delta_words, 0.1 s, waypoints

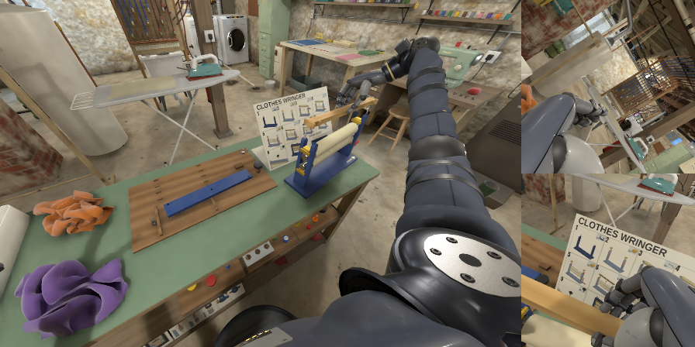R 294 276 588, -36 89 -28, -62 0 78, 22, tips 15 29 124, 20 66 125, 4 65 125, -12 65 122, -28 63 110. L -465 291 99, 36 -17 92, 93 3 -36, 96, tips 15 12 123, 21 -106 124, 4 -106 125, -13 -107 122, -28 -104 102. Base. Head -26 46. Camera 582, 0 72 70, 100 0 0

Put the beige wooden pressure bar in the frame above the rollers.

R left 1 down 4 away 3 tipaway 0 close 15t499532487i500483494m500491497r500496499l501498500 L down 1 B500500499 E502500
